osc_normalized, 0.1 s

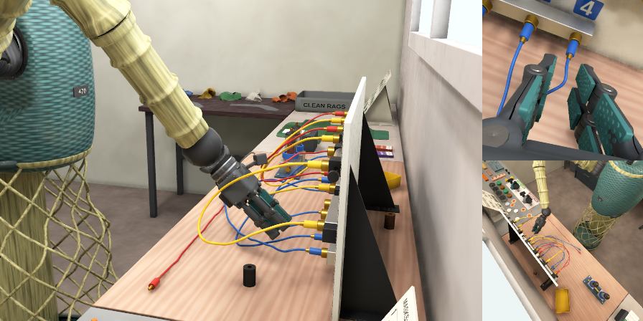R 818 -167 112, 70 12 -70, 16 -99 0, 26. Camera 1089 -1113 527, -34 90 -27, 94 35 0

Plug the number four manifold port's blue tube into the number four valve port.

[-0.089, 0.034, 0.021, 0.000, -0.001, 0.092, 0.54]
